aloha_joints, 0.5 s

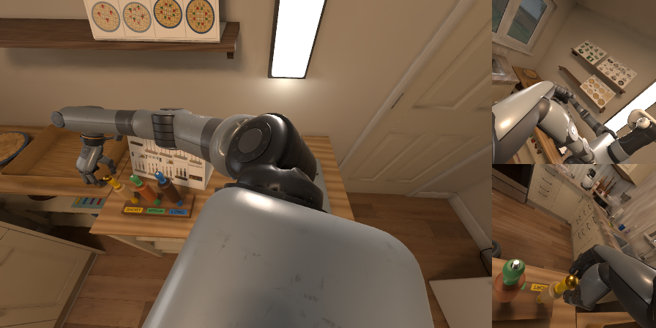R joints 58 34 -38 40 93 -77 -79, 682 -240 269, 0 -1 -100, 14 99 -1, 33, tips 17 22 123, 26 72 125, 6 72 125, -13 40 67. L joints 16 60 68 114 -38 102 -105, 168 294 835, -27 -93 -24, -96 28 -1, 96, tips 17 13 122, 29 -106 123, 6 -107 125, -18 -107 121. Torso joints 871. Base. Head -71 54. Camera 73 -70 836, 19 -56 -81, -95 -32 0
[0.286, 1.040, 1.185, 1.991, -0.671, 1.783, -1.826, 1.00, 0.017, 0.013, 0.122, 0.029, -0.106, 0.123, 0.006, -0.107, 0.125, -0.018, -0.107, 0.121, 1.017, 0.588, -0.671, 0.693, 1.622, -1.343, -1.375, 0.34, 0.017, 0.022, 0.123, 0.026, 0.072, 0.125, 0.006, 0.072, 0.125, -0.013, 0.040, 0.067, 0.871, 0.000, 0.000, 0.000, -1.247, 0.942]

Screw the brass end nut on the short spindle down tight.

[0.287, 1.040, 1.185, 1.993, -0.671, 1.781, -1.825, 1.00, 0.017, 0.013, 0.122, 0.029, -0.106, 0.123, 0.006, -0.107, 0.125, -0.018, -0.107, 0.121, 0.970, 0.624, -0.665, 0.795, 1.607, -1.297, -1.273, 0.07, 0.017, 0.031, 0.123, 0.025, 0.063, 0.125, 0.006, 0.063, 0.124, -0.013, 0.040, 0.067, 0.871, 0.000, 0.000, 0.000, -1.245, 0.940]
